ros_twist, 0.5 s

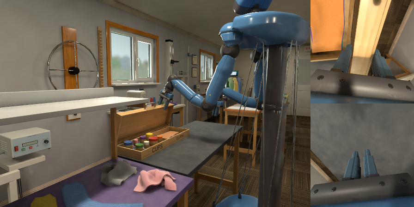R 369 -107 148, 21 -2 -98, -98 7 -21, 13. L 558 327 236, 38 10 -92, 89 21 40, 47. Base. Camera -563 1421 441, 73 -67 -12, -67 -74 -1

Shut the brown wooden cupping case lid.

right_twist: {linear: {x: 0.000, y: 0.000, z: 0.000}, angular: {x: 0.00, y: 0.00, z: 0.00}}
right_gripper: {position: 0.013}
left_twist: {linear: {x: -0.062, y: -0.014, z: -0.017}, angular: {x: 0.06, y: -0.22, z: 0.00}}
left_gripper: {position: 0.046}
cmd_vel: {linear: {x: 0.000, y: 0.000}, angular: {z: 0.000}}
